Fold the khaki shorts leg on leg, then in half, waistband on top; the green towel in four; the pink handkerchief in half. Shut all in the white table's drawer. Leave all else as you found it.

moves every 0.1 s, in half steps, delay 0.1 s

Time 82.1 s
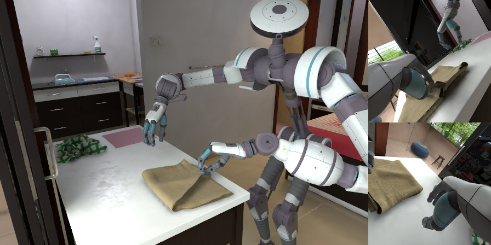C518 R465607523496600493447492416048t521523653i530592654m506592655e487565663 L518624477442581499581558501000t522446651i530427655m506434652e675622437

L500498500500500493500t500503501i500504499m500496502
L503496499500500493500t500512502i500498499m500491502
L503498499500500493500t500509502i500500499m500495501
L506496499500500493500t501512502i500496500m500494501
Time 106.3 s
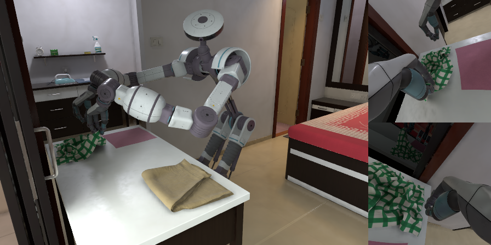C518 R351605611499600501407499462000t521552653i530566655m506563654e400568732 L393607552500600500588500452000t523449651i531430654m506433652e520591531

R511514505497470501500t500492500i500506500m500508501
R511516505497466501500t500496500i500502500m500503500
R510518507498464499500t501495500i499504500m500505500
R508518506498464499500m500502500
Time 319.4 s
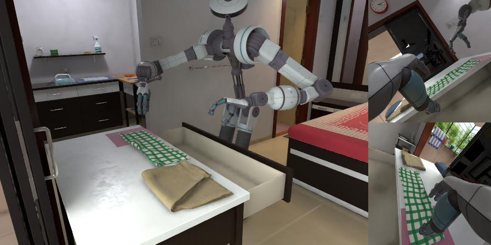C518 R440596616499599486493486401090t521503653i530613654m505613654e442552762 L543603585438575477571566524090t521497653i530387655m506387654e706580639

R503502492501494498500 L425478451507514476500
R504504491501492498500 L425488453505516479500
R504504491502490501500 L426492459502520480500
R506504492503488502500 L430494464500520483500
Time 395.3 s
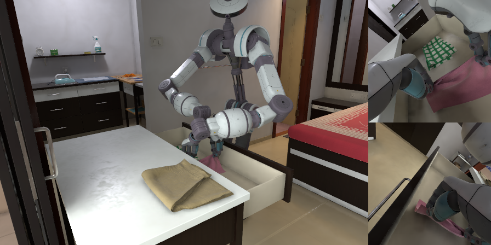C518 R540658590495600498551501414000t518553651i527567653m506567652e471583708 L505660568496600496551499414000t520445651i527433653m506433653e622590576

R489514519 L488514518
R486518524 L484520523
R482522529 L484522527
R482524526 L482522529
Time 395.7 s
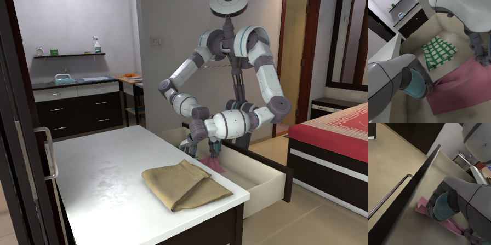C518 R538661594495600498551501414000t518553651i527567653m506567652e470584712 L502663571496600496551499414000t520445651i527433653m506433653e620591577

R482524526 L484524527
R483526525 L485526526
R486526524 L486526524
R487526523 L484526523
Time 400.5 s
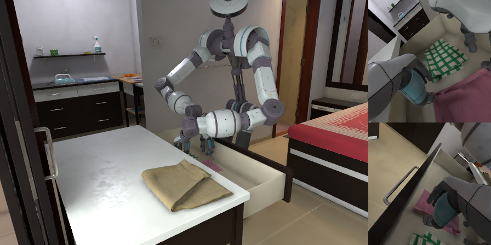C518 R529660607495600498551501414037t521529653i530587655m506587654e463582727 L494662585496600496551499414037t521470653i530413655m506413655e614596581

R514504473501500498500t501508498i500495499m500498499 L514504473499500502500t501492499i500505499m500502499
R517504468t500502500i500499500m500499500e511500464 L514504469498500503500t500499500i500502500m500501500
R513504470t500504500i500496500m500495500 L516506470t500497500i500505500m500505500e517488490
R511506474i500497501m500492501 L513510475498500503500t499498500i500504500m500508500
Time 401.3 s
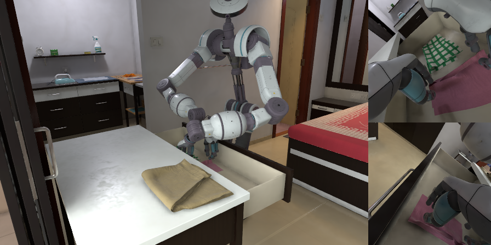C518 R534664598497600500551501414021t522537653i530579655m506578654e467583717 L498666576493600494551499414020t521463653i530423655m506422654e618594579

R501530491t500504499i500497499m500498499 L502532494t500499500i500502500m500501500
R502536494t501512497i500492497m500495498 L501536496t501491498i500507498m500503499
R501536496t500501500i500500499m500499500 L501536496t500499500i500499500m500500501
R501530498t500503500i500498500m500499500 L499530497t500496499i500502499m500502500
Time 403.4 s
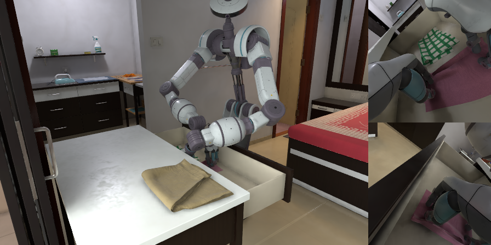C518 R534675596496600500551501414014t521541653i530575654m506576655e472588715 L498677575493600494551499414015t521460653i530425655m506424655e615597582

R500506500
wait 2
Li500499500
Ri500501500
hold
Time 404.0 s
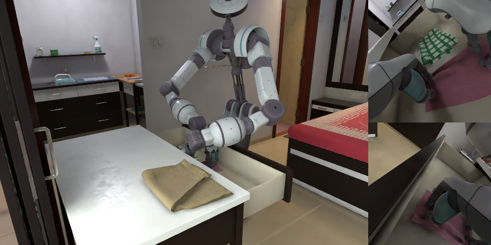C518 R534676596497600499551501414014t521541653i530575654m506576655e472588715 L498677575493600495551499414015t521460653i530425654m506424655e615597582

Ri500501501 L501502498502500501500
R500504500 L499502497503500502500i500499501
L499504497507502505500
Li500499501
hold
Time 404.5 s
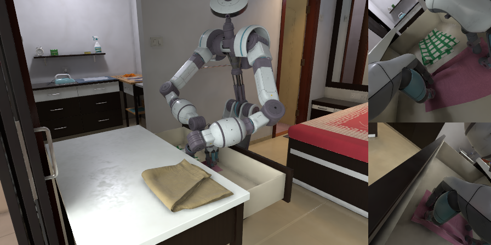C518 R534676596497600499551501414014t521541653i530575655m506576655e472588715 L498677574492600497551502414015t521460653i530425655m506424655e615597583

Ri500502500
Ri500503500
hold
Li500498500
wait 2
Ri500503501 L500504500502500501500t500500501
L501504498505500503500
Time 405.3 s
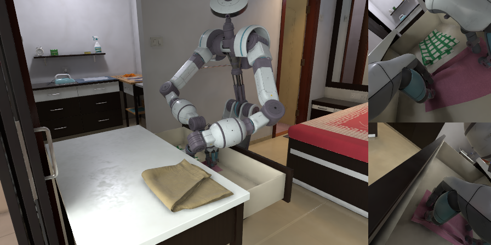C518 R534676596497600499551501414014t521541653i530575654m506576655e472588715 L498677574491600498550503414016t521460653i530424655m506424655e615597583

L501504498507500505500
Li500501500
R498504499t500498500i501504501m500502500 L499506502t501504500i500498500m500497500
R497504501i501505502 L498506503500500500500t501505500
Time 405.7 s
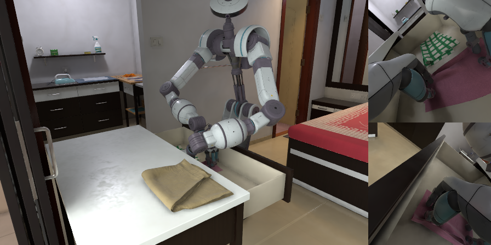C518 R534676596497600499551501414014t521541653i530576654m506576655e472588715 L498677574489599501550506414016t521459654i530423655m506424655e615598583

R496504502t500496500i501507502m500503500 L497504505498500499500t501504500i500498500m500498500
R498504503i500507501 L497504505t501507500i500497500m500497500
R498506503t501497500i500508501m500503500 L497504505498500499500t501505500i500498500m500498500
R498504503t501497500i500509501m500503500 L497504505t501508500i500495500m500495500
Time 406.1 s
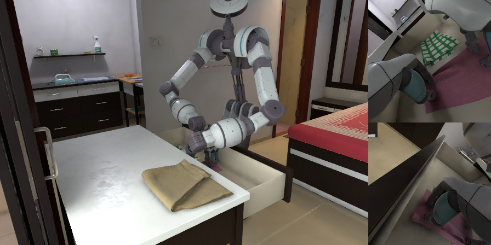C518 R533676597497600499551501414021t521537653i530578655m506579655e472588716 L498677575490599499550505414023t521464653i530420655m506420655e615598583

R497504505i500508501 L497502505t501505500i500498500m500498500
Rt500497500i500509500m500503500 L497502505t501508500i500495500m500495500
R498504503 L497504505498500499500t500505500m500498500
R498504503t500497500i500508500m500503500 L495504507t500508500i500492500m500495500
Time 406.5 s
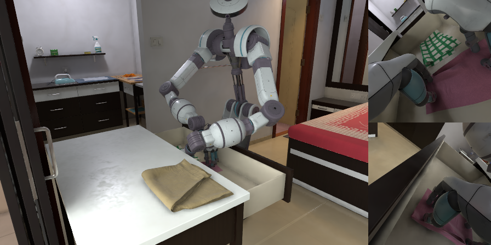C518 R533676598497600499551501414029t521534653i530585655m506582655e472588716 L497677576490599499550504414033t522470653i530417655m506416655e615598583

R498504503t500497500m500503500 L498504506t500506501i500495500m500497500
R498504503t500496500i500506500m500503500 L498504506t500509501i500492500m500494500
R498504503t500496500m500503500 L497504505t500506501i500495500m500497500
R499504504t500496500i499505500m500503500 L497506505t500509500i500492500m500494500
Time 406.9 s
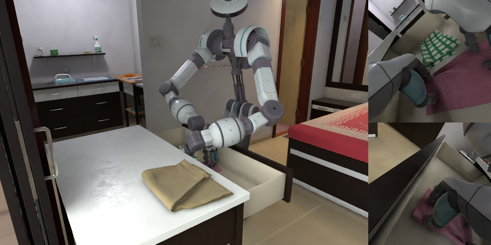C518 R532676598497600499551501414036t521531653i530590654m506586655e471588717 L496677577490600498550503414044t521475653i530410655m506411655e614598584

Rt500495501i499505501m500504500 L497506505500500500500t500507500i500497500m500497500
R498504503t500493501 L497504505t500509500i500494500m500495500
Rt500491501i500505501m500504500 L497504505498500499500i500497500
R495504504t500491500i500506501 L497504505t500510500i500493500m500494500
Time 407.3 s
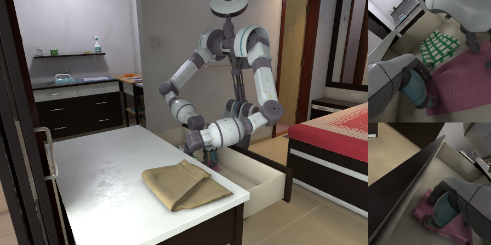C518 R532676599497600499551501414041t521529653i529592655m506590655e471588718 L496677578491600498550503414055t521481653i530404655m506406655e614598584

R497506505t500491500 L497504505t500507500i500498500m500497500
R497506505t500496500i500506500m500502500 L497504505t500509500i500496500m500494500
R498504503t500499500i501505500m500503500 L497504505t501506500i500499500m500497500
R498504503i501505500m500503500 L497504505t501507500i500496500m500494500
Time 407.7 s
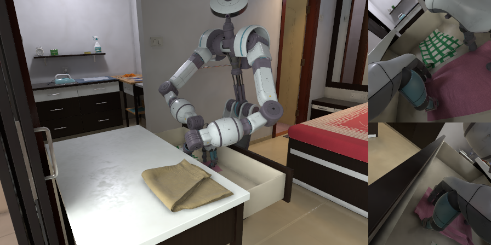C518 R531676600497600499551501414054t521520653i529596655m505592655e470588719 L495678580491600497550501414068t521488653i530400655m506401655e613599584

R498504503t500499500i501505500m500504500 L497504505i500498500m500497500
R498504503 L497504505t501507500i500495500m500495500
R498504503
Lt501504500
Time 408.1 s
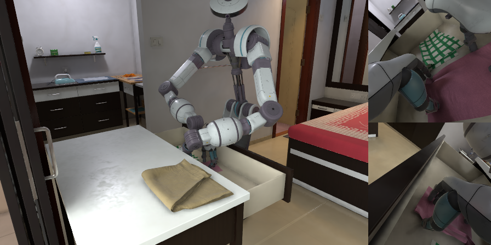C518 R531676601497600499551501414058t521519653i530600655m505597655e470588719 L494678581491600497550501414078t521493653i530396655m506396655e613599584

Ri500501500 Lt501501500
hold
Ri500499500 Lt501499500
Lt501498500
Ri500498500 L500502500t501497500
R500502500 L500500500t501497500
R500500500i500497500 L500498500t501497500
R500496500 L500494500t501497500
R500490500 L500490500t500498500
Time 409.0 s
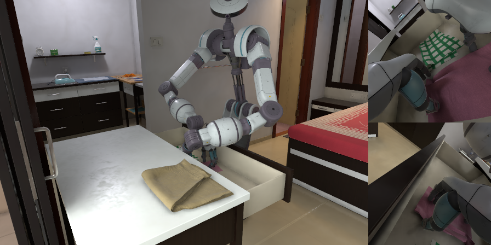C518 R531676601497600499551501414059t521519653i530599655m505597655e470588720 L494677581491600497550502414078t522492653i530394655m506394655e613599584

R500486500 L500486500
R500480500 L502480501
R500476500 L502476501t499500500
R500470500 L503470502
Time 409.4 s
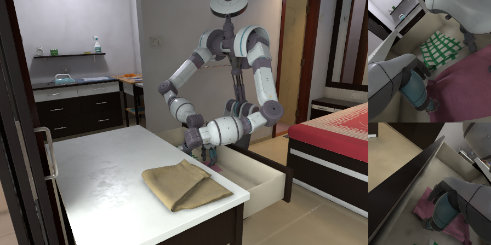C518 R531673601496600499551501414058t521519653i530597655m505597655e469587720 L494675581491600497551502414076t522491653i530394655m506394655e614598584

R502466501t500499500i500501500m500501500 L503468502
R501458498 L505460503
R500454500t500498500m500502500 L506454502i500499500m500499500
R498446503t500496500i500504500m500504500 L505446503
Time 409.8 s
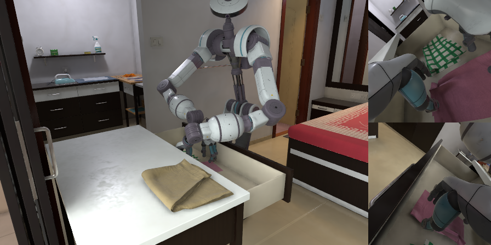C518 R531666601496600499551501414059t521518653i530598655m505598655e467585720 L495668581491600497551502414076t521491653i530394655m506394655e616596582

R495440507t500499500i500501500m500501500 L507442505t500501500
R492432509t500496500i500504500m500504500e472466505 L508436506i500499500m500499500
R491428513t500499500i500501500m500501500e469464506 L507432507m500499500
R488428514t500495500i500505500m500504500e470464511 L505430506t500501500i500499500m500498500
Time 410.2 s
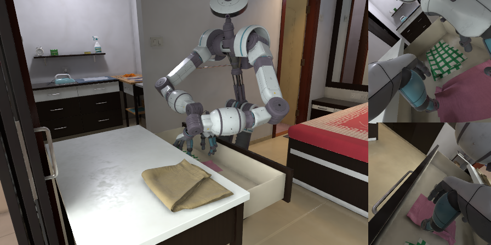C518 R530654602496600499551501414063t521516653i530600655m505600655e463580721 L496656582491600497551502414078t521491653i530393655m506393655e619593578

R484430516501502498500t500493500i500507500m500507500e473468515 L502432504501498498500
R478428519501506498500e472466520 L496428502501494498500
R470426523502510497500 L493428500502488497500
R456424525501510498500 L490424500502486497500
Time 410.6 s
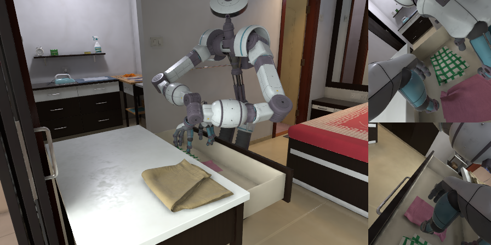C518 R527639605497600499549501413077t521510653i530607655m505607655e457573724 L496642583491600497552502415079t521492653i530392655m506392655e621589575

R447426527501510498500 L486426500502486497500
R441432525502510497500 L483432500501488496500
R437442525502512497500 L480442498501486496500
R438456520502516497500 L478456497502482497500
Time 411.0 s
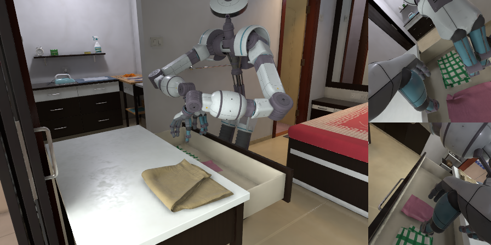C518 R517624610498600500543501410079t521508653i530608655m505608655e450566732 L494627583494600497560501420079t521492653i530392655m506392655e619585572

R440470520501520498500 L478470497504478498500
R440480517501524498500e487484537 L478480497501474498500
R438484513502526501500e489486536 L476482496501470498500
R434484511502528501500e493488532 L471484497501468498500
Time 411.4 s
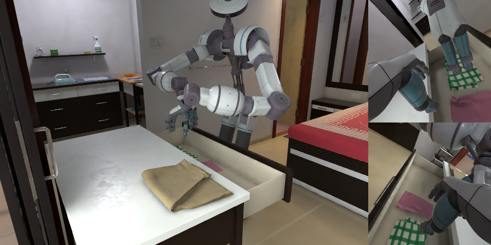C518 R504617614500600501530501405079t521508653i530608655m505608655e447561741 L489620582497600497572501430079t521492653i530392655m506392655e616584571

R433484510502530501500 L467484495501468498500
R431488508502530501500 L467488495501468498500
R428488506500530500500 L466488493500466500500
R424488504500530500500 L461488493500466500500
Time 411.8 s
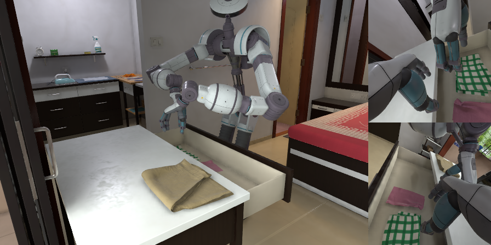C518 R491614616500600502510502401079t521508653i530608655m505608655e445560747 L483616581499600498585500448079t521492653i530392655m506392655e613585571

R423488503502530501500 L460488492500468500500
R420490501502528501500e494486513 L457488492501468498500
R416490498502528501500 L455490491501468498500
R415490497500530500500 L452492492501468498500
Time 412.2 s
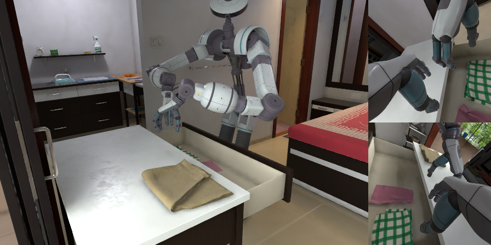C518 R475611616501600502490502401079t521508653i530608655m505608655e445558751 L475614579500600498595500469079t521492653i530392655m506392655e608587573

R413492496500530500500 L452494489500468500500
R410494494502530501500 L449492489500468500500
R408492490501530503500e496488492 L446494490500468500500
R407494487501530503500 L443496488501468498500
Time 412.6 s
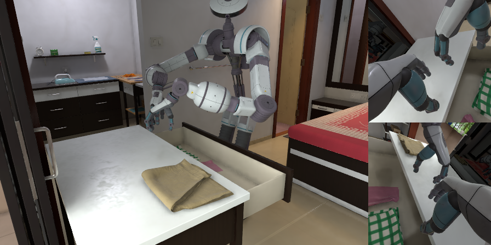C518 R458610615502600503469503405079t521508653i530608655m505608655e444557752 L466612577501600500600499492079t521492653i530392655m506392655e599589575

R404496488501528503500 L443496488499468497500
R407498487502526501500 L443496488498468499500
R410496486502526501500 L445496489498472499500
R420496486499524502500e497490476 L449498489500474500500
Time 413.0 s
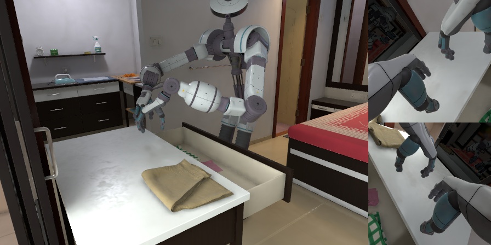C518 R439609612502600503451504413079t521508653i530608655m505608655e443555749 L454611574503600501599497514080t521492653i530392655m506392655e587590579

R427498486499522502500 L454498490500478500500
R437500486501518503500 L461500493500480500500
R446500487502514501500 L466500493498484499500
R455498491501512503500 L473500494498486499500
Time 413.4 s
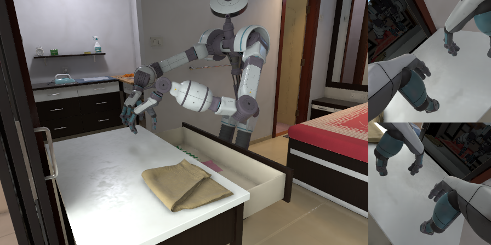C518 R424608609502600503438504422079t521508653i530608655m505608655e443554744 L445611572503600502595497530080t521492653i530392655m506392655e577590582

R466498493499510502500 L476500496500490500500
R479500495 L485498497499492502500
R487500498500504500500 L492500497
R494500498 L497500501
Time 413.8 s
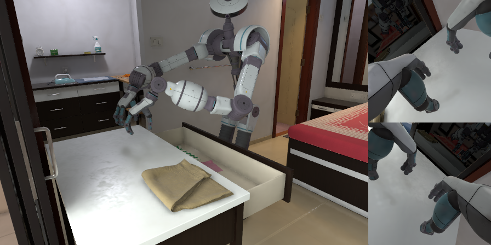C518 R416608607502600503433504426079t521508653i530608655m505608655e443553740 L440611570503600502592496538080t521492653i530392655m506392655e572589584

L498500499500500500500
hold
hold
hold
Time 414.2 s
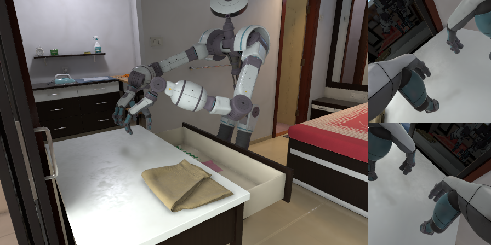C518 R415608607502600503432504427079t521508653i530608655m505608655e444553740 L440611570503600502592497539080t521492653i530392655m506392655e571589584

hold
B500502500
B499505500
B499508500
B498510500
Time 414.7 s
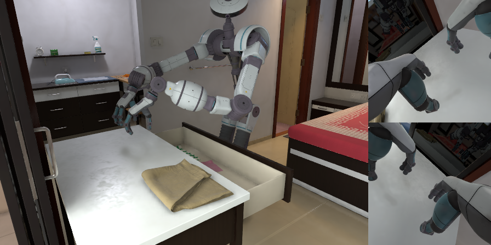C518 R416608607502600503432504427079t521508653i530608655m505608655e444553739 L440611570503600501592497539080t521492653i530392655m506392655e572589584

B498513500
B497515500
B497518500
B497520500
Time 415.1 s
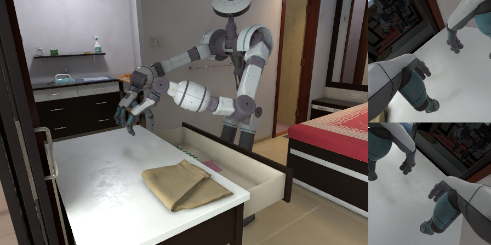C518 R420608602502600503432504427079t521508653i530608655m505608655e447553736 L444611566503600501592497539080t521492653i530392655m506392655e575589580

B497523500
B496525500
B496527501
B495529501
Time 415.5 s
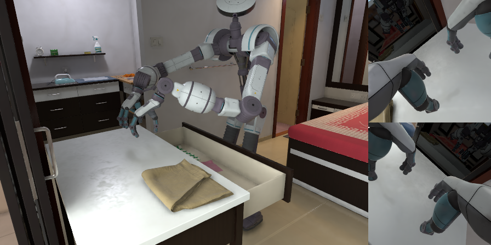C518 R426608595502600503432504427079t521508653i530608655m505608655e453553729 L450611558503600501592497539080t521492653i530392655m506392655e581589573

B495531500
B495533500
B495534500
B494536500
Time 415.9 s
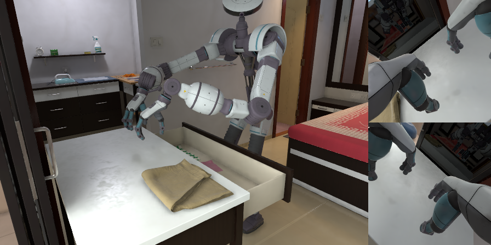C518 R435608585502600503432504426079t521508653i530608655m505608655e461553719 L459611549503600501592497539080t521492653i530392655m506392655e589589564

B494537500
B494539500
B494540501
B494541500
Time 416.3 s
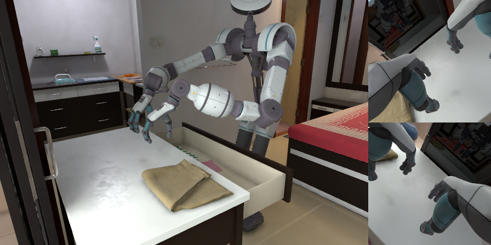C518 R445608574502600503432504426079t521508653i530608655m505608655e471553708 L469611537503600501592497539080t521492653i530392655m506392655e599589553

B493541500
B493542500
B493543501
B493544501
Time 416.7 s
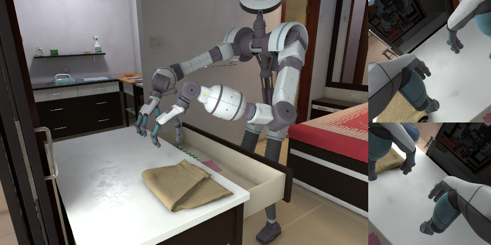C518 R456608561502600503432504426079t521508653i530608655m505608655e483553695 L481611524503600501592497539080t521492653i530392655m506392655e611589540

B493544500
L501502498 B493543500
B494543500
B494543500
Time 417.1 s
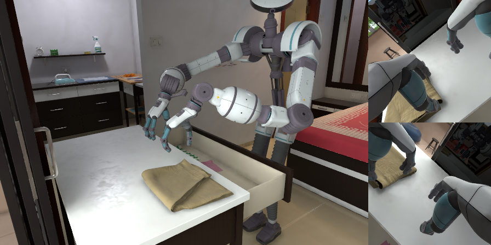C518 R468608547502600503433504426079t521508653i530608655m505608655e495553682 L493611511503600502592497539080t521492653i530392655m506392655e623589527

B493543500
B493542501
B493541501
B494540500
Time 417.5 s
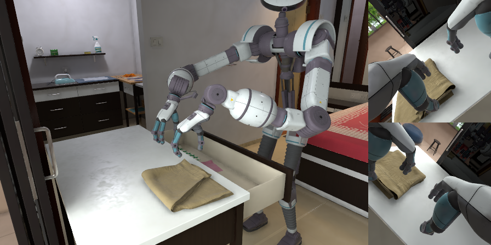C518 R480608534502600503433504426079t521508653i530608655m505608655e506553669 L505611497503600502592497539080t521492653i530392655m506392655e634589514

B494539500
B494538500
B494537500
B495535500
